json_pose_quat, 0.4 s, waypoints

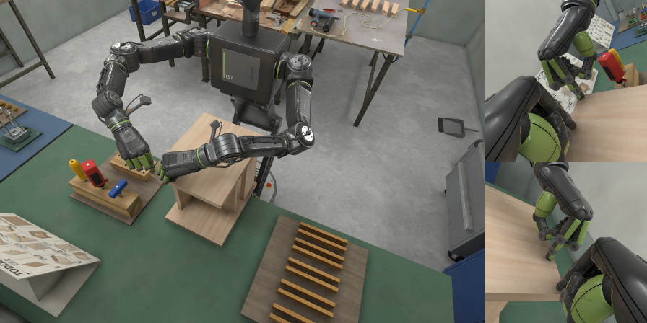R 634 -48 1117, 11 35 -93, 47 81 36, 0, tips 21 44 80, 17 48 124, 6 44 74, -10 40 66, -23 38 60. L 631 14 1117, 13 -36 -92, -49 79 -37, 0, tips 21 -44 80, 18 -47 124, 6 -44 74, -10 -40 67, -22 -39 59. Base. Camera 995 379 1778, -60 -22 -77, -41 91 6
{"right": {"position": [0.634, -0.048, 1.117], "rotation": [0.011, 0.249, 0.951, 0.185], "gripper": 0.000, "thumb": [0.021, 0.044, 0.080], "index": [0.017, 0.048, 0.124], "middle": [0.006, 0.044, 0.074], "ring": [-0.010, 0.040, 0.066], "little": [-0.023, 0.038, 0.060]}, "left": {"position": [0.631, 0.014, 1.117], "rotation": [0.016, -0.261, 0.946, -0.193], "gripper": 0.000, "thumb": [0.021, -0.044, 0.080], "index": [0.018, -0.047, 0.124], "middle": [0.006, -0.044, 0.074], "ring": [-0.010, -0.040, 0.067], "little": [-0.022, -0.039, 0.059]}, "base": [0.000, 0.000, 0.000]}

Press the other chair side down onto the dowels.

{"right": {"position": [0.584, -0.012, 1.123], "rotation": [0.011, 0.250, 0.951, 0.181], "thumb": [0.021, 0.045, 0.080], "index": [0.016, 0.052, 0.126], "ring": [-0.011, 0.040, 0.066]}, "left": {"position": [0.585, 0.048, 1.122], "rotation": [0.011, -0.262, 0.947, -0.186], "thumb": [0.021, -0.045, 0.081], "index": [0.018, -0.045, 0.124], "middle": [0.006, -0.043, 0.074], "ring": [-0.010, -0.040, 0.066], "little": [-0.022, -0.039, 0.060]}}
